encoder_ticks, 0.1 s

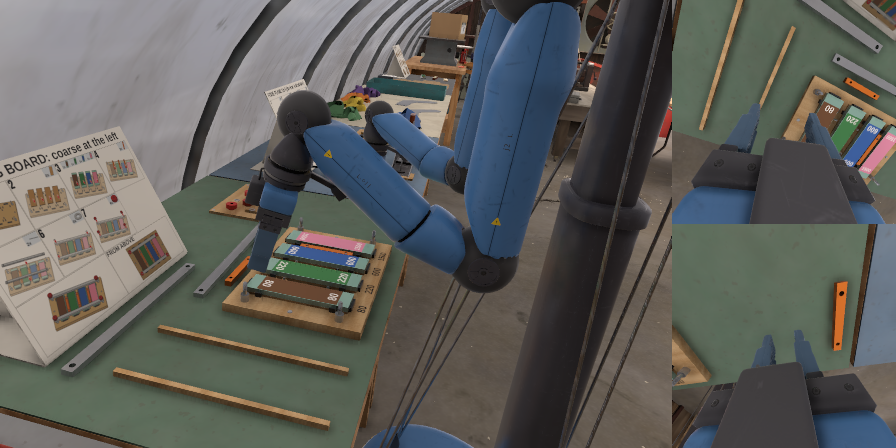R joints 41 -3 110 1 -108 -40, 333 -431 62, 0 1 -100, -2 -100 -1, 30. L joints 0 -7 134 0 -113 15, 405 216 170, 25 0 -97, 25 -97 7, 66. Torso joints 724. Base. Camera 150 913 530, 18 -91 -38, -97 -23 9
2512,2018,3304,2056,816,1597,30,2051,1971,3574,2052,764,2219,66,724,0,0,2048

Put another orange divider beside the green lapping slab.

2594,2080,3235,2048,826,1512,30,2050,1971,3574,2051,764,2220,66,724,0,0,2048
